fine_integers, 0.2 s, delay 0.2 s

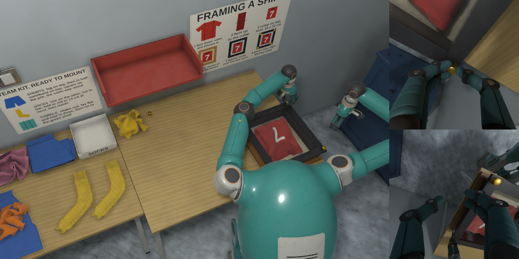R 385 -345 160, -1 1 -100, -69 72 1, 39, tips 0 -29 145, 12 27 146, -12 27 147. L 595 -169 103, 8 -20 -98, 69 72 -9, 6, tips 0 10 142, 12 -12 145, -12 -13 146. Base. Camera -543 450 1491, 58 -7 -81, -11 -99 1
38482,-34531,16043,11722,-29136,-202,3889,0,-2866,14540,1151,2724,14649,-1152,2742,14681,59492,-16940,10349,11046,27727,-2386,612,0,1032,14227,1152,-1246,14463,-1151,-1334,14559,0,0,0

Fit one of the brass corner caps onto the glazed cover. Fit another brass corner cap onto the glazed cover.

38512,-34527,16028,11720,-29133,-203,3920,0,-2880,14539,1152,2658,14642,-1152,2760,14678,59576,-16869,9593,11058,27766,-2362,0,0,-604,13339,1151,241,13782,-1151,170,13961,-9,1,2
